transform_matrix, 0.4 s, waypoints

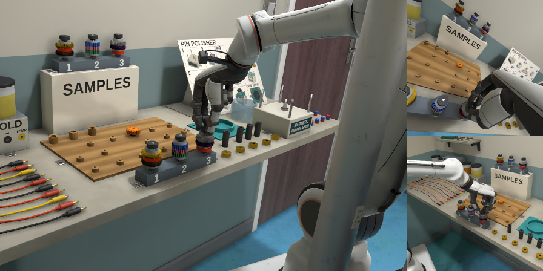R 501 25 101, 0 0 -100, 100 -6 0, 16, tips 21 47 176, 34 84 178, 8 84 177, -15 61 79, -31 59 72. Base. Camera -359 558 463, 80 -49 -36, -49 -87 10
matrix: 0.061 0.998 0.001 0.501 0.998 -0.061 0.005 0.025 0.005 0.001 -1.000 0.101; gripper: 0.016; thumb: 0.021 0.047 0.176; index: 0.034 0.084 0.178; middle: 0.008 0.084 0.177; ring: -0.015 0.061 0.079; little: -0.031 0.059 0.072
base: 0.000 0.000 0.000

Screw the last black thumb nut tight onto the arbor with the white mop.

matrix: 0.225 0.974 -0.003 0.501 0.974 -0.225 -0.004 0.025 -0.004 -0.002 -1.000 0.101; gripper: 0.001; thumb: 0.024 0.068 0.170; index: 0.032 0.073 0.174; middle: 0.008 0.075 0.173
